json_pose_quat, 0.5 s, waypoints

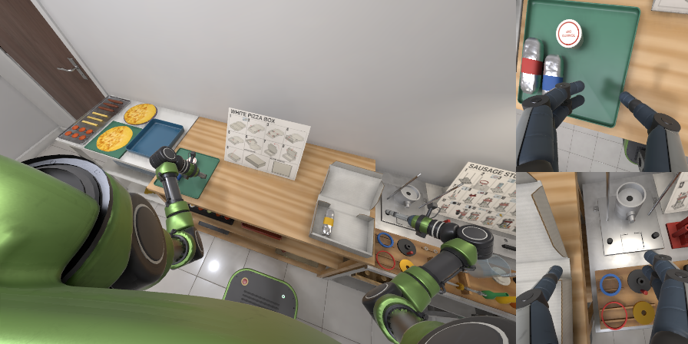R 559 -479 962, 55 -2 -83, -5 -100 0, 117, tips 0 -67 145, 12 67 147, -12 66 147. L 482 479 935, 31 19 -93, 10 -98 -17, 50, tips 0 34 145, 12 -33 146, -12 -33 147. Base. Camera 100 22 1736, 52 17 -84, 32 -95 0
{"right": {"position": [0.559, -0.479, 0.962], "rotation": [0.005, 0.957, -0.022, 0.290], "gripper": 0.117, "thumb": [0.000, -0.067, 0.145], "index": [0.012, 0.067, 0.147], "middle": [-0.012, 0.066, 0.147]}, "left": {"position": [0.482, 0.479, 0.935], "rotation": [0.092, -0.982, -0.035, -0.162], "gripper": 0.050, "thumb": [0.000, 0.034, 0.145], "index": [0.012, -0.033, 0.146], "middle": [-0.012, -0.033, 0.147]}, "base": [0.000, 0.000, 0.000]}

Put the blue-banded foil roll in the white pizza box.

{"right": {"position": [0.559, -0.479, 0.963], "thumb": [0.000, -0.067, 0.146]}, "left": {"position": [0.480, 0.616, 0.934], "rotation": [0.099, -0.980, -0.045, -0.166], "middle": [-0.012, -0.032, 0.147]}}
